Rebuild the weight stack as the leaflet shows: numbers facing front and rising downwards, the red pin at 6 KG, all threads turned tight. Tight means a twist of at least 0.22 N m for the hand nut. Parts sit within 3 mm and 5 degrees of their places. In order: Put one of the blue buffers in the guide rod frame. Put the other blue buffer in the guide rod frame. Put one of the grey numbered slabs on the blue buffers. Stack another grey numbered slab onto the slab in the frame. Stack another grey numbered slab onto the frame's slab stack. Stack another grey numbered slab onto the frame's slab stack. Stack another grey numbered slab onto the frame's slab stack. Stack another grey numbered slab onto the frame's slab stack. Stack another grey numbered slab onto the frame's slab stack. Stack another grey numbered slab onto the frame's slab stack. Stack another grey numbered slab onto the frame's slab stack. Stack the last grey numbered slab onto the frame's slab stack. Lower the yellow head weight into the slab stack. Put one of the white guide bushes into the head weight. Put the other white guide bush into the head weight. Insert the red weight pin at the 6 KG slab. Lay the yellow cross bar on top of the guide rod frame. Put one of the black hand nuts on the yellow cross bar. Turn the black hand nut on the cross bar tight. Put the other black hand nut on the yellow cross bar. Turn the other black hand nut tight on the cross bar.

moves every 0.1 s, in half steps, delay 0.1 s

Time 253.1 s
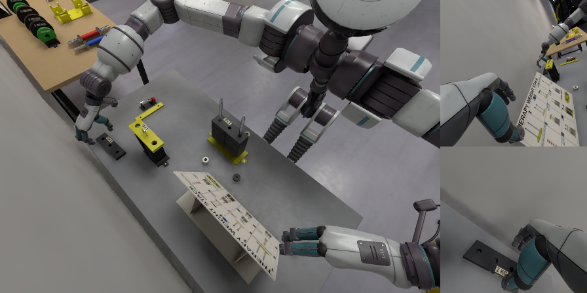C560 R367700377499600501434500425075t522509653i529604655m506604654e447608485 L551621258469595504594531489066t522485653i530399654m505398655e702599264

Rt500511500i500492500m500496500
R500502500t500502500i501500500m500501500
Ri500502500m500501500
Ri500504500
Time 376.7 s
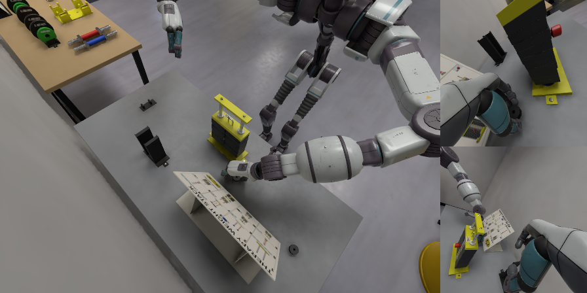C560 R464622419504595469512469406027t524526634i525591635m509555593e474612566 L524713334500600500597500474033t521469653i534416654m509416654e649607328

Lt500495500i500505500m500505500
Lt500500499i500499500m500505500
Li500499500m500502500
Lt501492498i499504499m500501499
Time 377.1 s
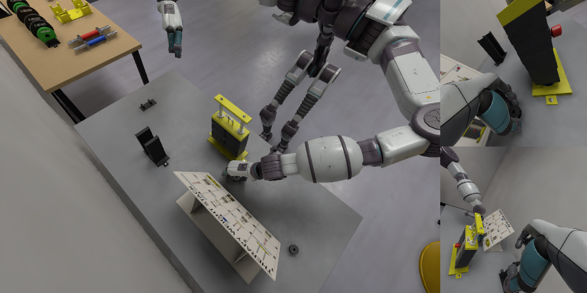C560 R464622419504595469512469406027t524526634i525591635m509555593e474612566 L524713334500600500597500474029t521469653i534418655m509421655e649607328

Lt501487498i499507499m500502499
Lt501487498m500503498
L500498500t501489498m500504498
L500478500i499507498m500505498e500484500
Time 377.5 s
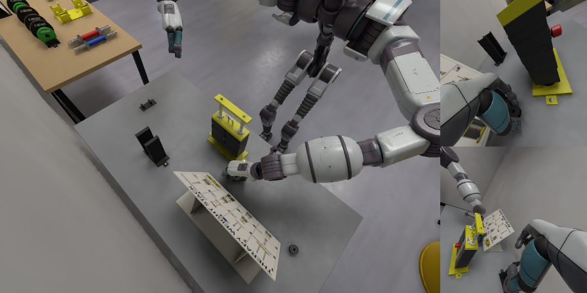C560 R465622419504595469512469406027t524526634i525591635m509555593e474612566 L524713334500600500597500474026t521466653i534418655m509420654e649607328

L500456500e506470500
L500444500t501489498e513466501
L501452502e513474501
L500472500
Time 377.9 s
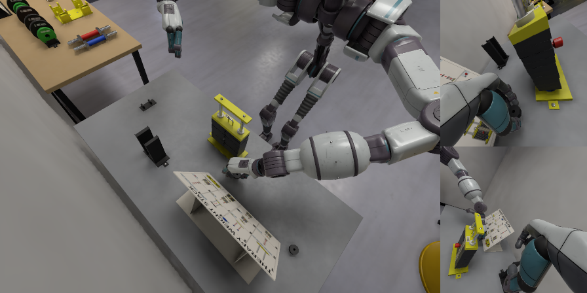C560 R464622419504595469512469406027t524526634i525591635m509555593e474612566 L524704334499600499597500474026t521466653i534419655m509421654e651603328

hold
hold
hold
hold
